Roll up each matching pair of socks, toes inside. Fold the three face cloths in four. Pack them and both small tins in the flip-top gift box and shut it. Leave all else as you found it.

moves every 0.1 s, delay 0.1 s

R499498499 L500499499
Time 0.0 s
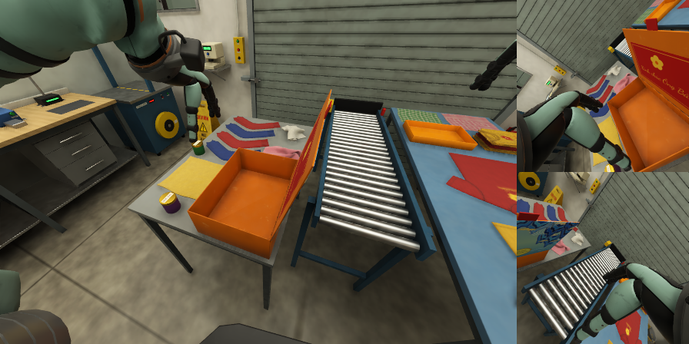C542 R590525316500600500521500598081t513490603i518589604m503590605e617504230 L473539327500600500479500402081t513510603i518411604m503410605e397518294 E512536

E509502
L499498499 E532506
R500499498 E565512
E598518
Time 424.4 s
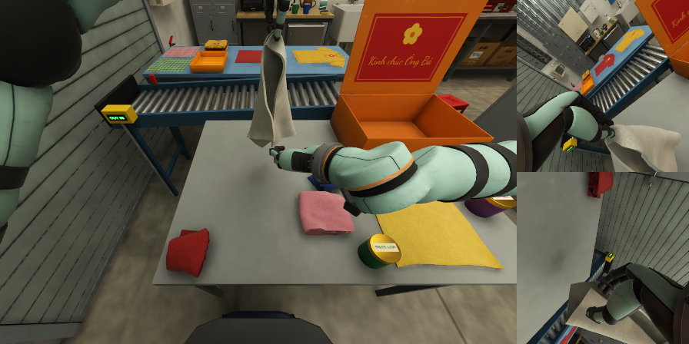C550 R519569321515547587401512510034t512516604i518563605m503563605e607543280 L508521352499600505516505401000t511471605i518459605m503457606e455505286 E500536

R494498499503498498500 L499497499
R495499498503499498500 L499497500
hold
hold
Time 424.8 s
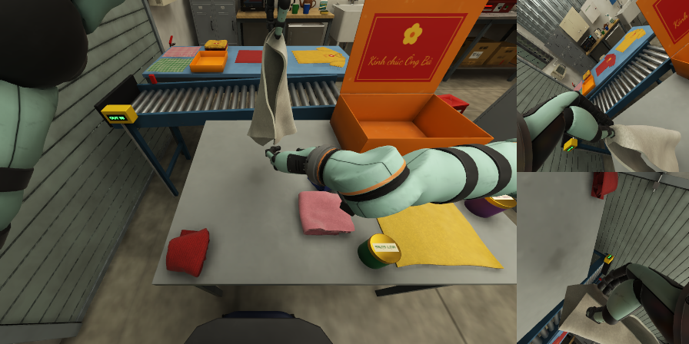C550 R517569321513543589401515507034t512516604i518563605m503563605e606544282 L508520353499600506517506402000t511471605i518459605m503457606e456505286 E500536

R499498499
hold
hold
hold
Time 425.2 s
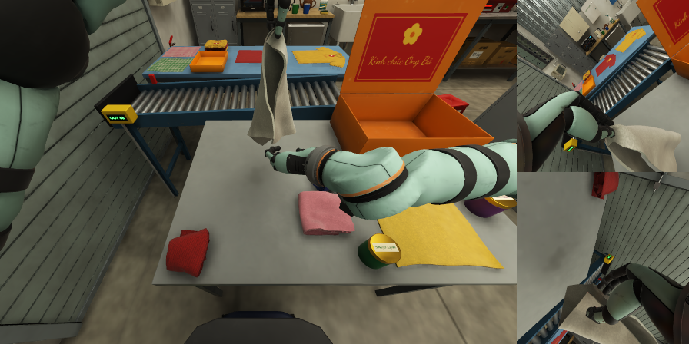C550 R516569321513542590401515507034t512516604i518563605m503563605e606544282 L509520353499600506517506402000t511471605i518459605m503457606e456505286 E500536

hold
hold
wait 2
R497501501502501500500
R495504503504502501500
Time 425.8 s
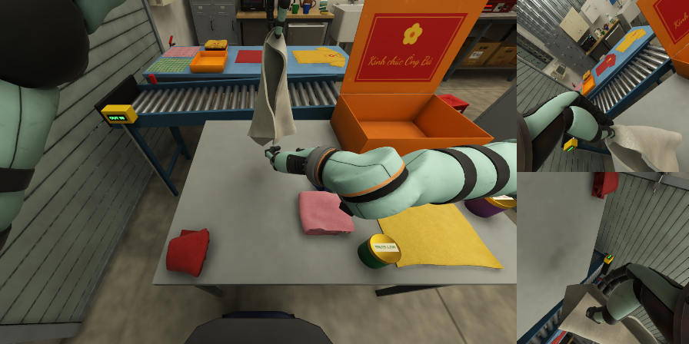C550 R516569321513542590401515507034t512516604i518563605m503563605e606544282 L509520353499600506517506402000t511471605i518459605m503457606e456505286 E500536

R493506504505503502500
R492507504506503502500
R492507505507503502500
R492507505507504502500e488517507
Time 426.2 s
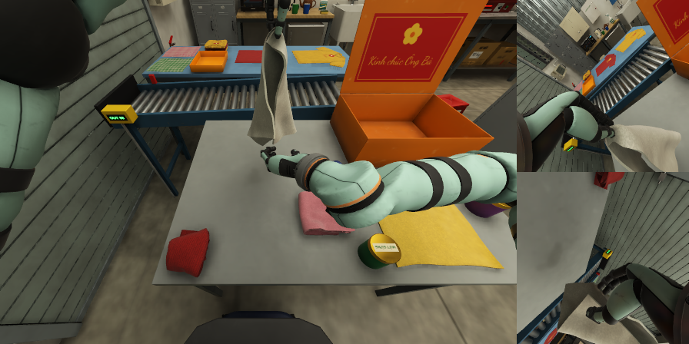C550 R514572324516535592402512513034t512516604i518563605m503563605e602550284 L509520353499600506517506402000t511471605i518459605m503457606e456505286 E500536

R492507506507505502500
R493506507507504502500
R494504506506504502500
R496502506504504502500
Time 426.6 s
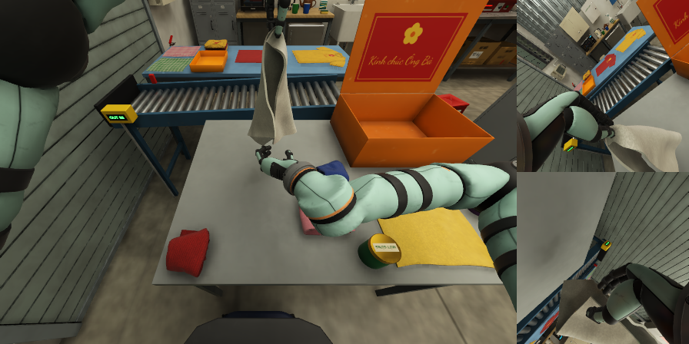C550 R511575327521527594402507519034t512516604i518563605m503563605e597558287 L509520353499600506517506402000t511471605i518459605m503457606e456505286 E500536

R498499508503505502500
R499497511503505502500
R499496513503505502500
R500496514502506501500
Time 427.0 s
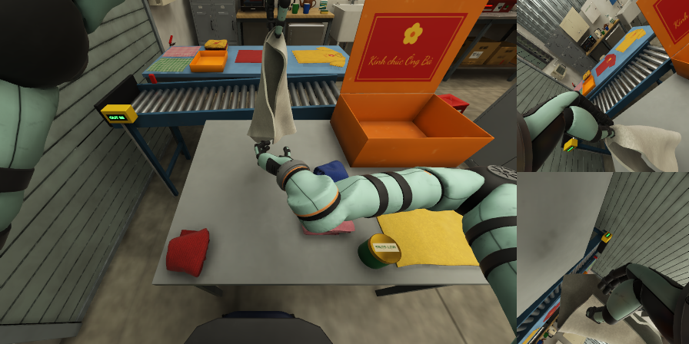C550 R511576332527523593404502528034t512516604i518563605m503563605e594562288 L509520353499600506517506402000t511471605i518459605m503457606e456505286 E500536

R501495513502506501500
R500494512502505501500
R500495510501504501500
R500495507501503500500e496496503
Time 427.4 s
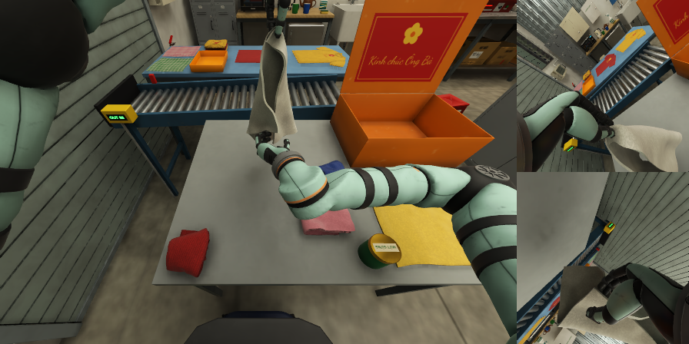C550 R511574337534521592406500535034t512516604i518563605m503563605e591563290 L509520353499600506517506402000t511471605i518459605m503457606e456505286 E500536

R500496503501502500500
hold
R499499499
hold
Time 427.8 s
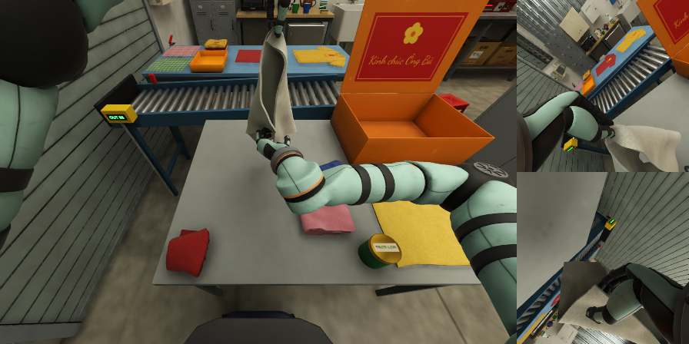C550 R512573339537521591407500538034t512516604i518563605m503563605e590563290 L509520353499600506517506402000t511471605i518459605m503457606e456505286 E500536

hold
hold
hold
hold
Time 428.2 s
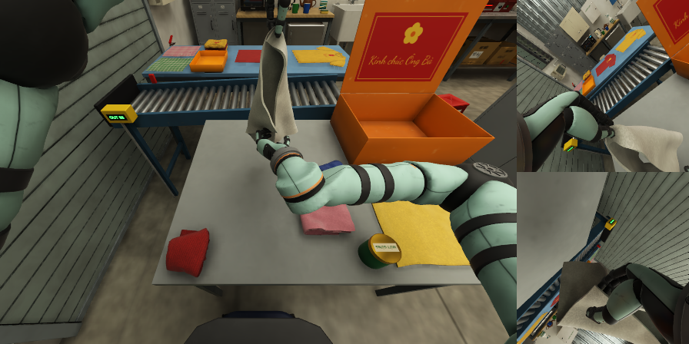C550 R512573340537521591407500538034t512516604i518563605m503563605e590563290 L509520353499600506517506402000t511471605i518459605m503457606e456505286 E500536

hold
hold
hold
hold
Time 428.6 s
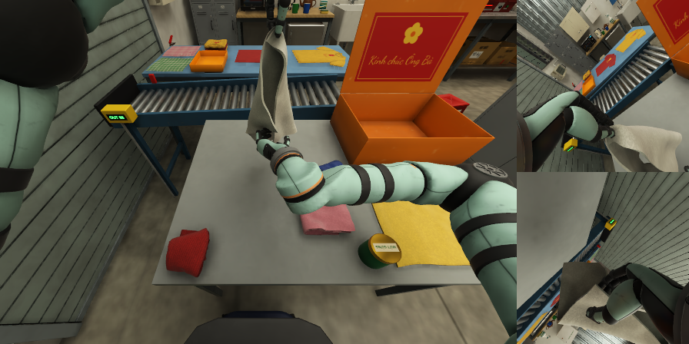C550 R512573340537521591407500538034t512516604i518563605m503563605e590563290 L509520353499600506517506402000t511471605i518459605m503457606e456505286 E500536

hold
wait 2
Rt500503500i500498500m500498500
Rt500506500i500496500m500496500
Ri500496500m500496500
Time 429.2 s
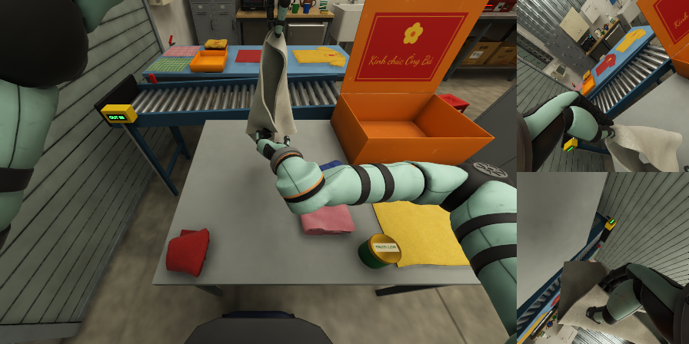C550 R512573340537521591407500538033t512517605i518562605m503562605e590563290 L509520353499600506517506402000t511471605i518459605m503457606e456505286 E500536

Rt500505500i500496500m500496500
Rt500504500i500496500m500496500
Rt500504500i500496500m500496500
Rt500504500i500496500m500496500
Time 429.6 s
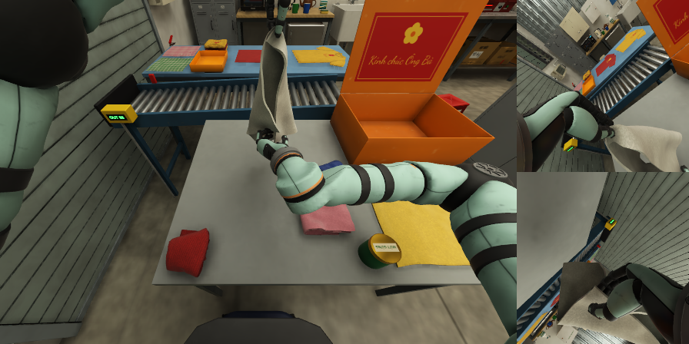C550 R512573340537521591407500538023t512523605i518558605m503558605e590563290 L509520353499600506517506402000t511471605i518459605m503457606e456505286 E500536

Rt500504500i500496500m500496500
Rt500504500i500496500m500496500
Rt500504500i500495500m500496500
Rt500505500i500495500m500496500
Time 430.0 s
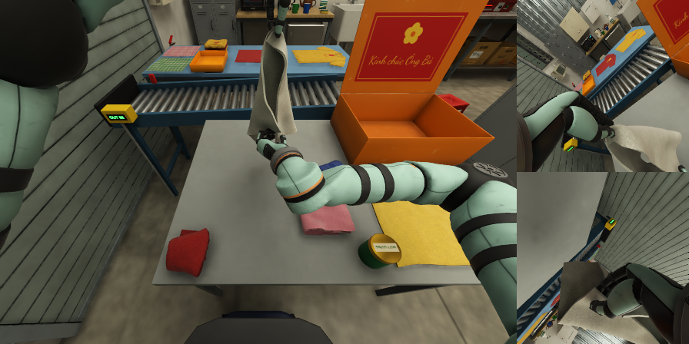C550 R512573340537521591407500538012t513528605i518552605m503552605e590563290 L509520353499600506517506402000t511471605i518459605m503457606e456505286 E500536

Rt500505500i500495500m500495500
Rt500505500i500495500m500495500
Rt500505500i500495500m500495500
Rt500507499i500493499m500495500
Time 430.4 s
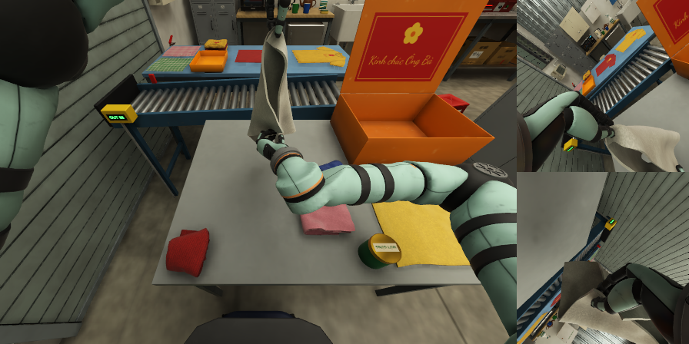C550 R512573340537521591407500538003t513532605i518548606m503547605e590563290 L509520353499600506517506402000t511471605i518459605m503457606e456505286 E500536

Rt500508499i500492499m500494500
Rt500504499i499494499m500493500
Rt501512497i499493498m500496498
Rt503529488i497483492m501491494
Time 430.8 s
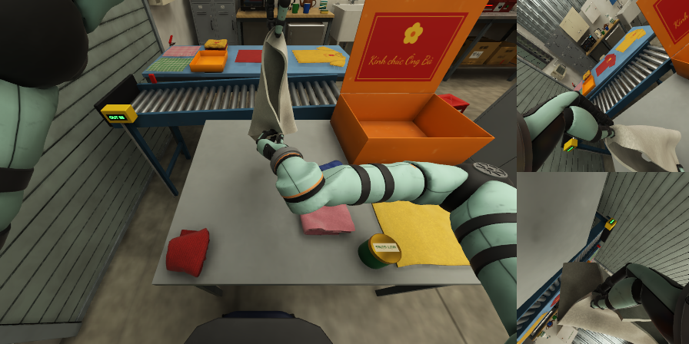C550 R512573340537521591407500538001t512531606i519545607m503544607e590563290 L509520353499600506517506402000t511471605i518459605m503457606e456505286 E500536

Rt506543478i497474486m502487491
Rt507547472i495471483m502484490
hold
hold
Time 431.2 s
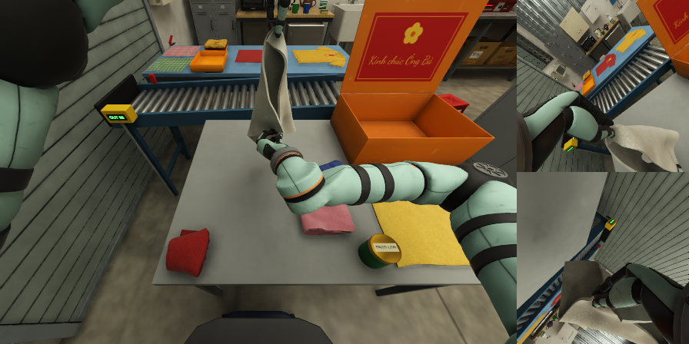C550 R512573340537521591407500538000t511534606i519542605m502543606e590563290 L509520353499600506517506402000t511471605i518459605m503457606e456505286 E500536

hold
hold
R500498500
hold
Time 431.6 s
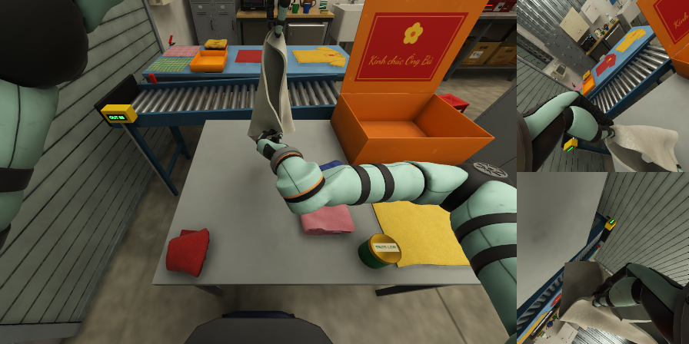C550 R512573340537521591407500538000t511535606i519541605m503544607e590563290 L509520353499600506517506402000t511471605i518459605m503457606e456505286 E500536

hold
hold
hold
R499499499
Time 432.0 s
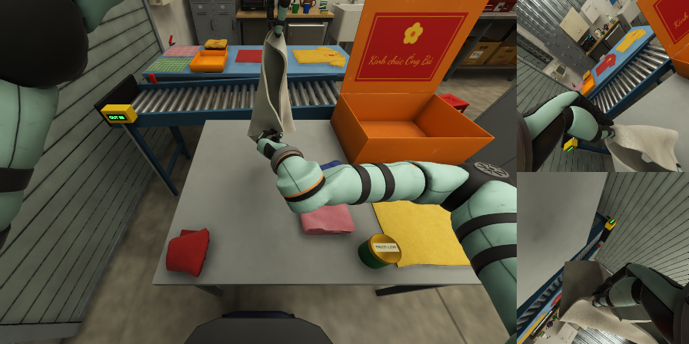C550 R512573340537521591407500538000t511535606i519541605m503544607e590562290 L509520353499600506517506402000t511471605i518459605m503457606e456505286 E500536

hold
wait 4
R500497499499499498500 L496499497
R500495498498497495500 L492500496
R500494497498497494500 L490500496
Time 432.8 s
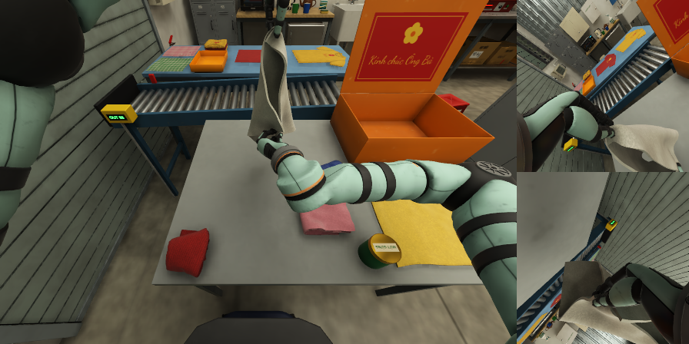C550 R512573340536521591407502537000t511535606i519541605m503544607e590562290 L508520352499600506517506402000t511471605i518459605m503457606e455505286 E500536

R500494497497497493500 L489501496499500500500
R500494497497496492500 L488501496499501500500
R501494498497495492500 L488501496
R501493498496495491500 L487500496500501500500
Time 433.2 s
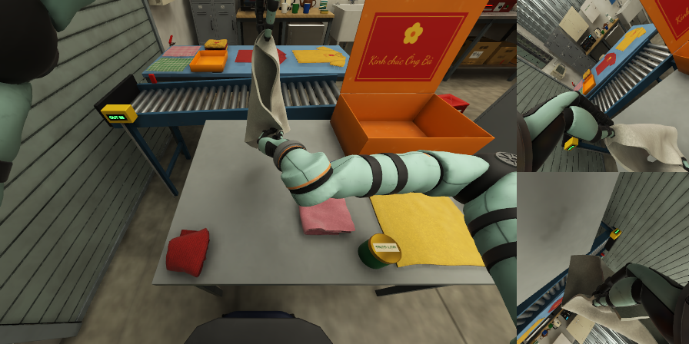C550 R512571339533521592406514531000t511535605i519541605m503544607e592556290 L503521351499600505516505401000t511471605i518459605m503457606e449504287 E500536

R501492497496495491500 L486500496
R501492496496495490500 L486501496500501500500
R500492496496495490500 L486501496
R501492497496495490500 L485501495499501500500
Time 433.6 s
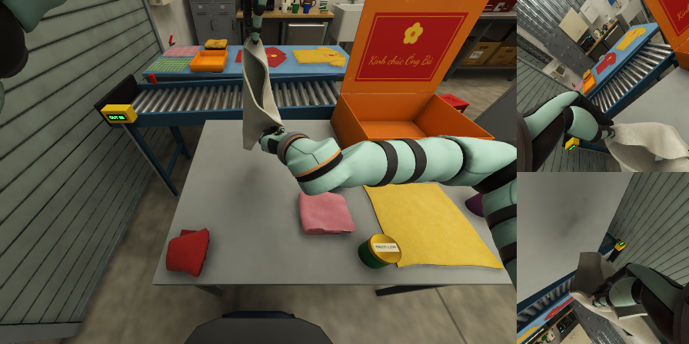C550 R513569338529521593407527523000t511535605i519541605m503544607e594549290 L498522350499600506515506401000t511471605i518459605m503457606e442505287 E500536

R501491497496494490500 L485501495
R501491497495494490500t508543473 L485501495500501500500
R501491497495494490500 L485501495
R501492496495493490500 L486502495500501500500
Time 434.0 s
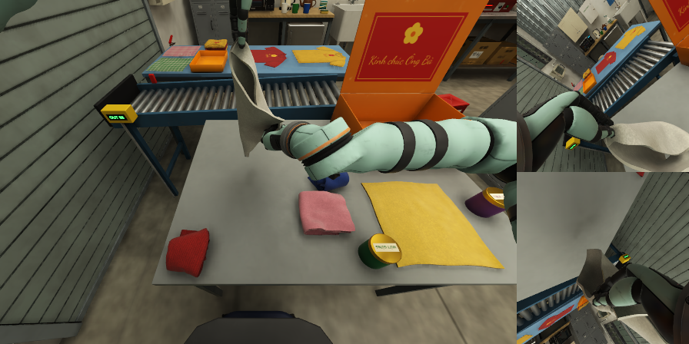C550 R513566337524524594411545511000t511536605i519541605m503544606e595541289 L491523349499600505513505401000t511471605i518459605m503457606e434505287 E500536

R501492496495493490500 L487502495
R501491497496494491500 L487502496500501500500
R501491497496494492500 L488502496
R501492497495494492500 L489502495499501500500
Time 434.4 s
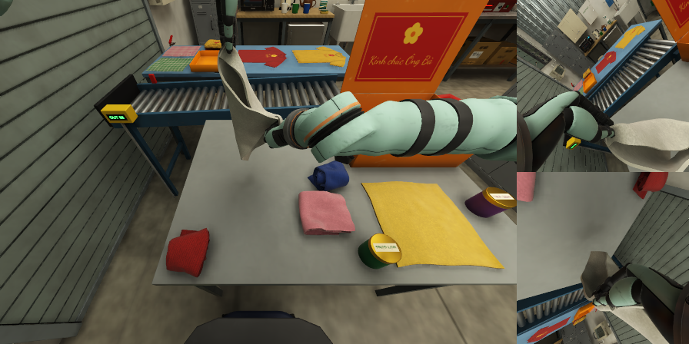C550 R514563336518527595418557499000t511536605i519541605m503544606e595535288 L485525347499600506512506401000t511471605i518459605m503457606e427506287 E500536

R501492497495493493500 L489502495499501500500
R501492497495493493500 L490503495500501500500
R501491497495493493500 L491504495500501500500
R501491497495493493500 L491505494500501500500
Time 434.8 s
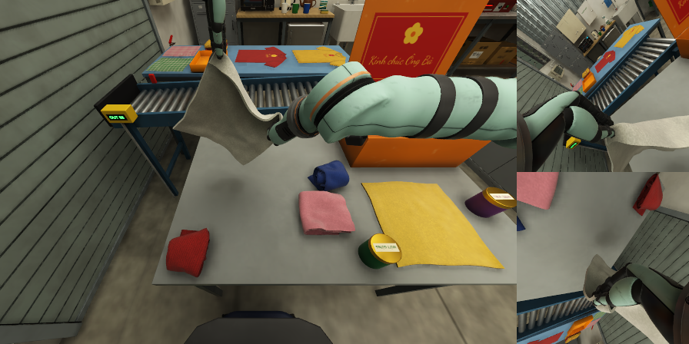C550 R514560335511533594426565486000t511536605i518541605m503543606e596530286 L481527346499600505510505401000t511471605i518459605m503457606e422507286 E500536

R501491496495493493500 L491506494500502500500
R501490496495492493500 L491506494
R500490497495492492500 L492507493500501500500
R500490497495492492500 L492508493500501500500
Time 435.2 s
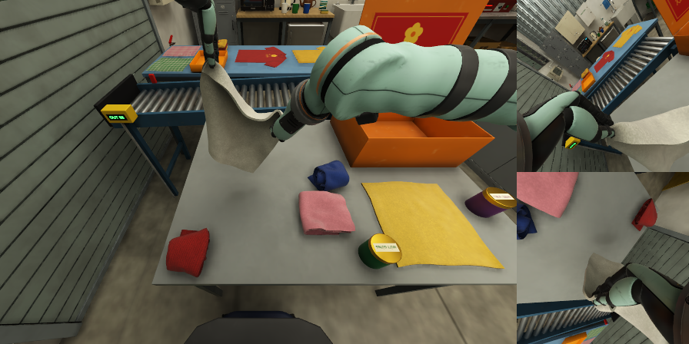C550 R515557334504539592436571473000t511536605i518541605m503543606e596526285 L477530344499600506508506400000t511471605i518459605m503457606e416509285 E500536

R501490496495492491500 L491509493499501500500
R501490496495492491500 L491509493499502500500
R501489497495492491500 L492509493
R501489497494491491500 L493509493500501500500
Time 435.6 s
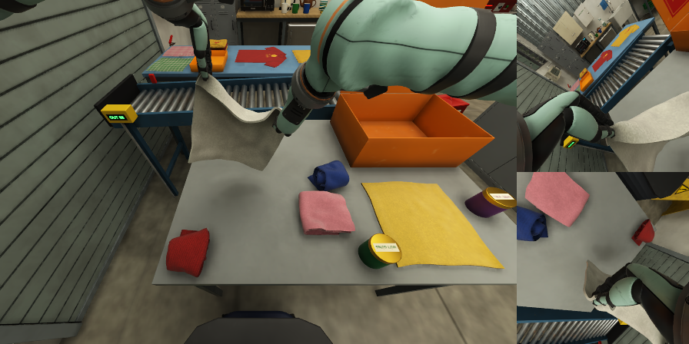C550 R515553333498546589450577460000t511536605i518541605m503543606e594522285 L474535341500600505506505400000t511471605i518459605m503457606e410511284 E500536

R501490496494491491500 L492510493500501500500
R500491496495492491500 L492510493500502500500
R500490497496492491500 L493510493
R501490497496492492500 L494510493
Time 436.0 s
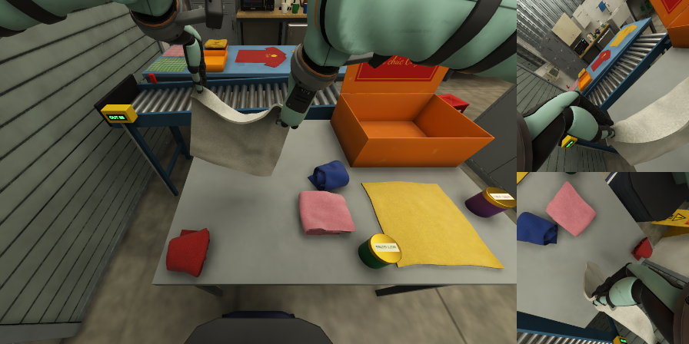C550 R515550332494554584467578448000t511536605i518541605m503543606e591518285 L470540338500600506503506400000t512471605i518459605m503457606e405514282 E500536

R501491497495493492500 L494509493500501500500
R501492497495493492500 L494509494499502500500
R501492497496493493500 L494508495
R500492497497494493500 L495507495500501500500
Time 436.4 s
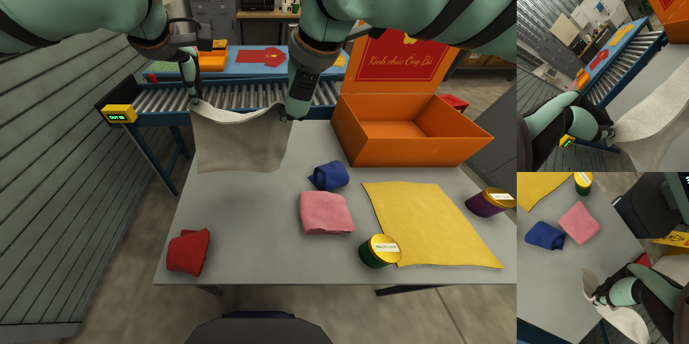C550 R515546331491560579483577439000t511537605i518540605m503543606e587514286 L467545336500600505502505400000t512471605i518459605m503457606e401517281 E500536

R500492497497495494500 L496507494
R501493497497495495500 L496506494500501500500i496527483
R501494498498495495500 L497505496
R501495498498496496500 L497503497
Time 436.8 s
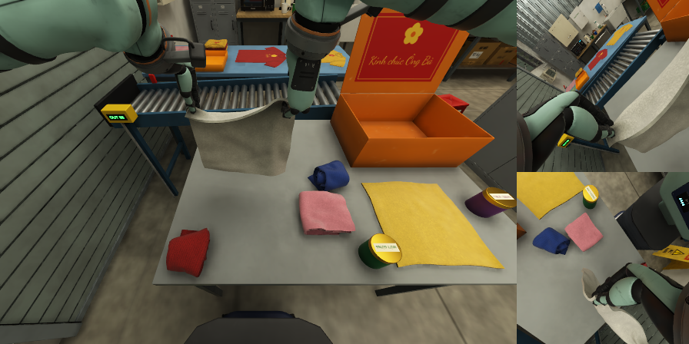C550 R515544330490565575495575434000t511537605i518540605m503543606e584512286 L466548334500600505500505400000t512471605i518459605m503457606e398518279 E500536

R501496498498498497500 L498502497
R501497498499499498500 L499501497
hold
L501498499500501500500
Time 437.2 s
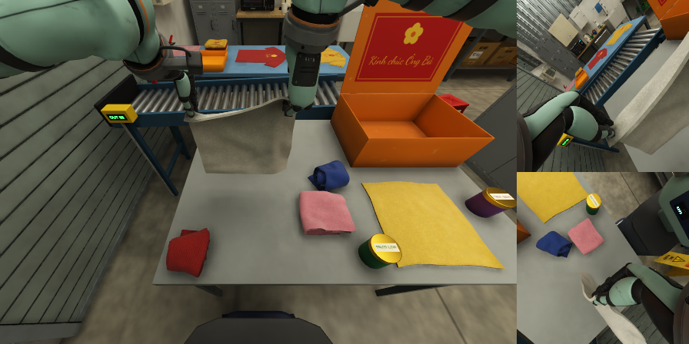C550 R515543330490567573500574433000t511537605i518540605m503543606e582510286 L465550334500600505500505400000t512471605i518459605m503457606e397519278 E500536

L501498499
hold
hold
R500498499
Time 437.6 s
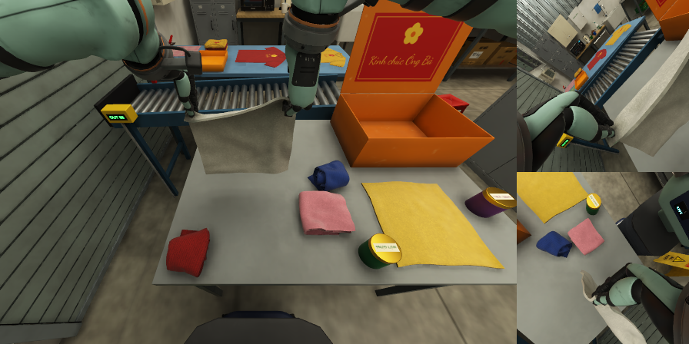C550 R515543330490567574500574433000t511537605i518540605m503543606e582510286 L465550334500600505500505400000t512471605i518459605m503457606e396519278 E500536

hold
L501498499
hold
hold
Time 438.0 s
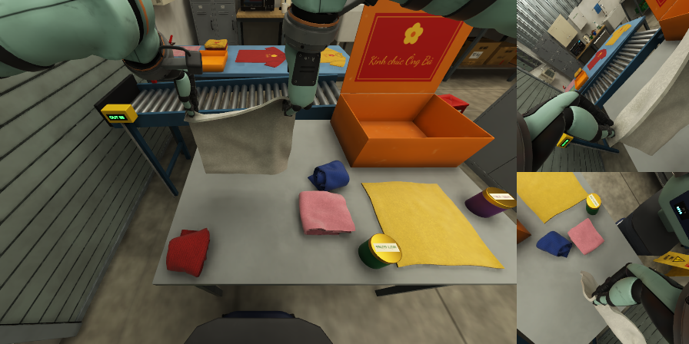C550 R515543330490567574500574433000t511537605i518540605m503543606e582510286 L465550334500600505500505400000t512471605i518459605m503457606e397519278 E500536

hold
hold
hold
hold
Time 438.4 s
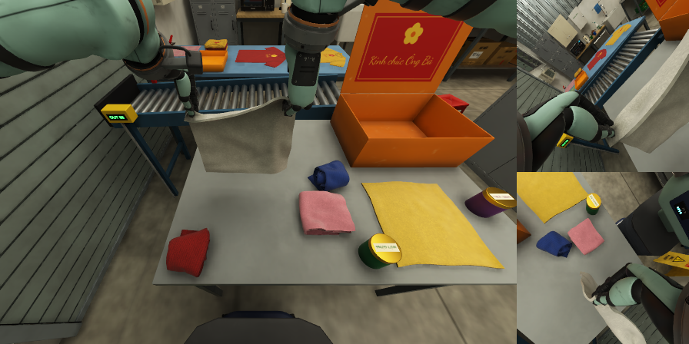C550 R515543330490567574500574433000t511537605i518540605m503543606e582510286 L465550334500600505500505400000t512471605i518459605m503457606e397519278 E500536

hold
hold
hold
hold
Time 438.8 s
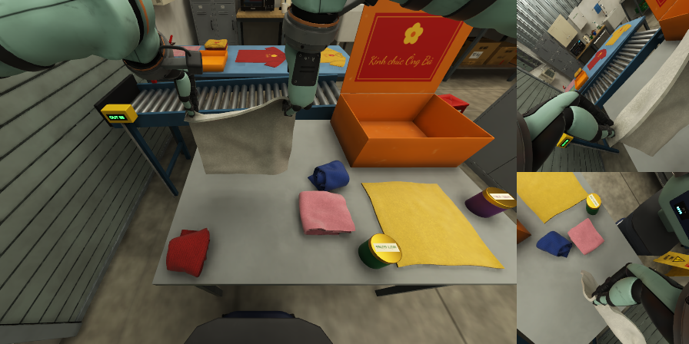C550 R515543330490567574500574433000t511537605i518540605m503543606e582510286 L465550334500600505500505400000t512471605i518459605m503457606e397519278 E500536

hold
hold
hold
hold
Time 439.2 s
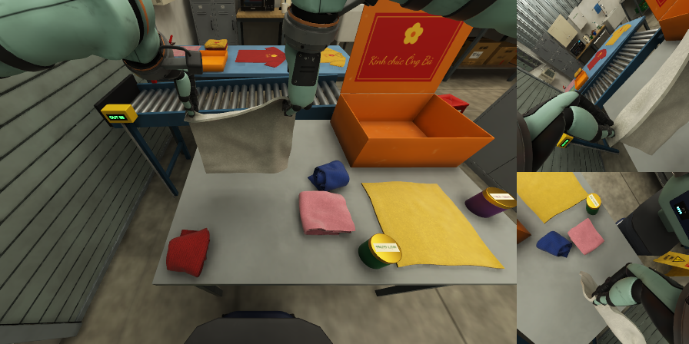C550 R515543330490567574500574433000t511537605i518540605m503543606e582510286 L465550334500600505500505400000t512471605i518459605m503457606e397519278 E500536

hold
hold
hold
R501502498499500500500 L501502499
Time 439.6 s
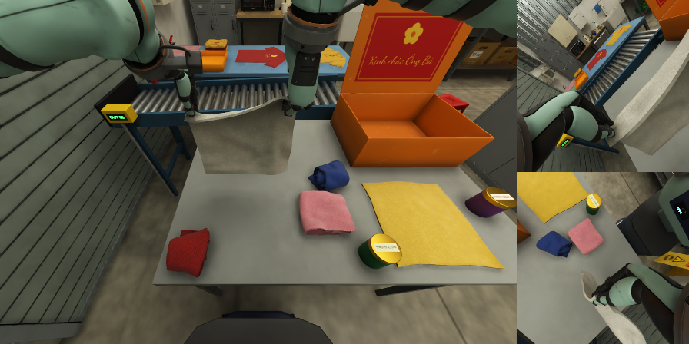C550 R515543330490567574500574433000t511537605i518540605m503543606e582510286 L465550334500600505500505400000t512471605i518459605m503457606e397519278 E500536

R501506498498500499500 L501505499
R501509499496500499500 L500507500
R501511499496501499500 L500509500
R502512499496501499500 L500510500
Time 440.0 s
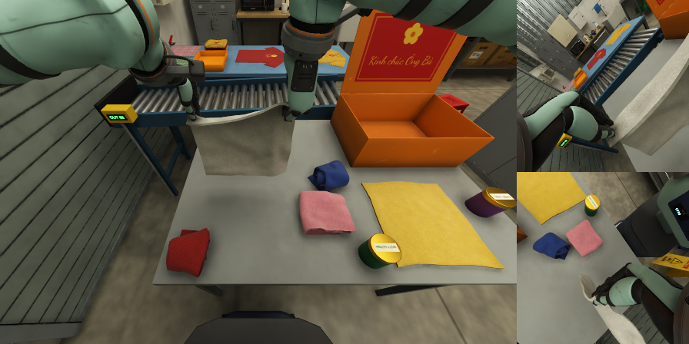C550 R515547329491570571500571429000t511537605i518540605m503543606e581511287 L465553334500600505500505400000t512471605i518459605m503457606e396521279 E500536

R502512499495501499500 L500510500
R501512498495501499500e497504503 L500511500
R501512498496500499500 L500511500
R501512498497500499500 L500510501
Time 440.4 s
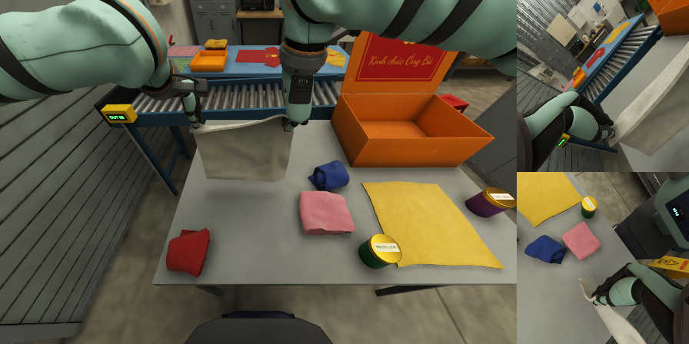C550 R516553329493575566500566425000t511537605i518540605m503543606e581513288 L465558335500600505500505400000t512471605i518459605m503457606e396523279 E500536

R501511499 L500510502
R501510501 L500509503
R501509503 L500508504
R500508505 L501507506
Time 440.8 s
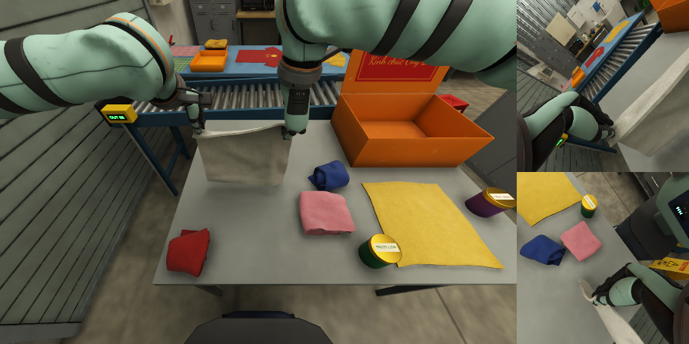C550 R516558330493576564501564424000t511537605i518540605m503543606e581516289 L465563336500600505500505400000t512471605i518459605m503457606e396526280 E500536

R500507507 L501507507
R501507509 L500507508
R501507510 L500507509
R500507509 L500507509
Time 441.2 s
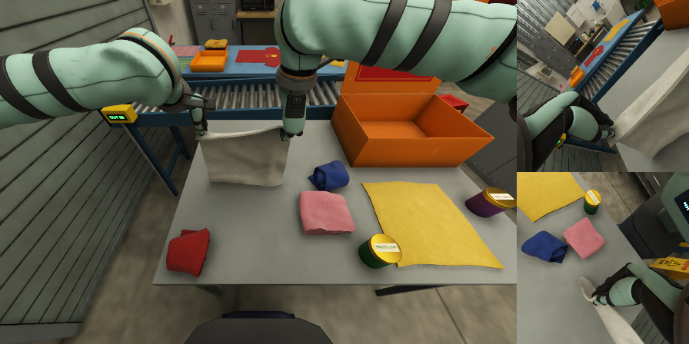C550 R516562333493576564501564423000t511537605i518540605m503543606e580519291 L465567340500600505500505400000t512471605i518459605m503457606e396529282 E500536

R500507509 L500508509
R501508509 L500508510
R501508511 L501508510
R501507511500500500500 L501508511
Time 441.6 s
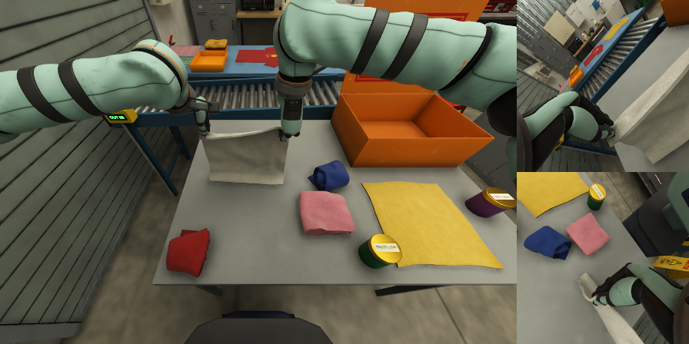C550 R516566338494577564501564423000t511537605i518540605m503543606e579523292 L465571344500600505500505400000t512471605i518459605m503457606e398532284 E500536

R500508511 L500508512
R500508512 L500507512
R501507512 L500507511
R501507510 L501507510
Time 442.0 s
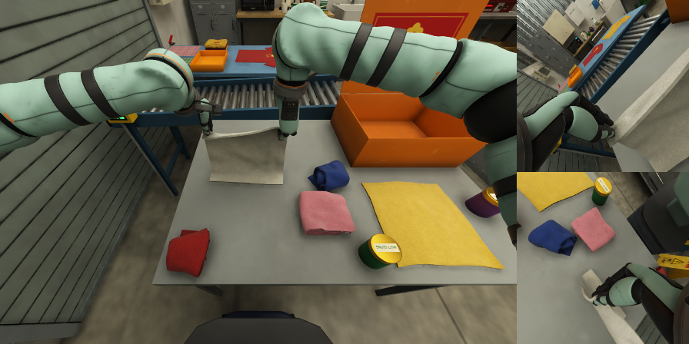C550 R516571344494577564501564423000t511537605i518540605m503543606e576526294 L464575351500600505500505400000t512471605i518459605m503457606e400535286 E500536

R501507509 L501507510
R500505509 L500506509
R500504508 L500504508
R501504506 L500503506
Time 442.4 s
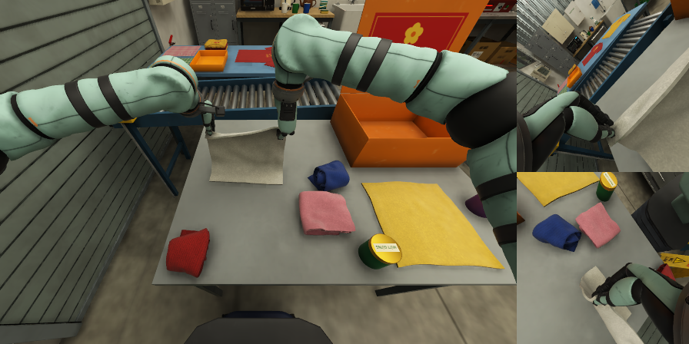C550 R516574349493577564501564423000t511537605i518540605m503543606e573529295 L465579355500600505500505400000t512471605i518459605m503457606e402538287 E500536

R501503504 L501502504
L501500502
hold
hold
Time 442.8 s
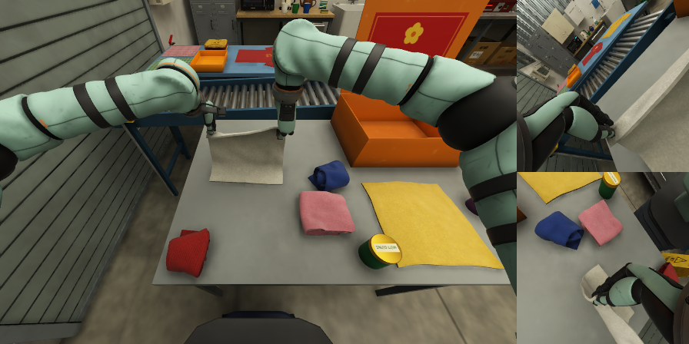C550 R516576351494577564501564423000t511537605i518540605m503543606e572531296 L465580357500600505500505400000t512471605i518459605m503457606e403539288 E500536

hold
hold
hold
R501498499
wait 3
R501502500 L500502500
R501506501 L500506502
R501508502 L500509504499500501500
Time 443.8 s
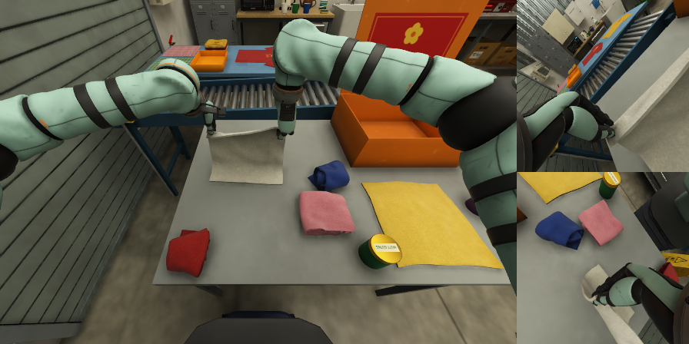C550 R516576351494577564501564423000t511537605i518540605m503543606e572531296 L465581358500600505500505400000t512471605i518459605m503457606e403540288 E500536

R501509503500501500500 L500510506499501501500
R500510503 L500511507499501500500
R500510503 L500511506
R500511504 L500512506499501500500
